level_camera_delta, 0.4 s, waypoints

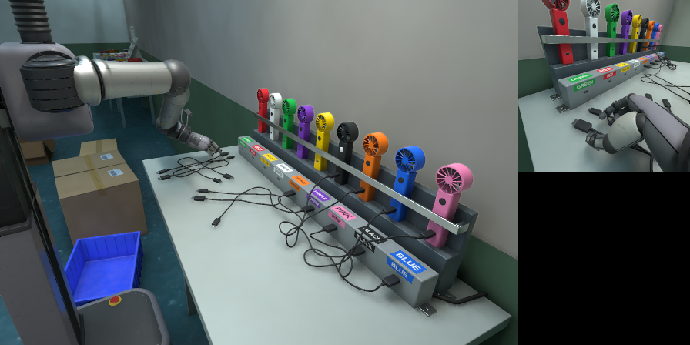R -157 438 1111, 48 68 55, 75 0 -66, 18, tips 13 18 104, 13 61 105, 6 36 62, -8 34 55. Base. Camera 1269, 0 43 90, 100 -1 0

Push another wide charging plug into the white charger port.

R514502510501502499501t500500500m500500500r500500500 B500500500
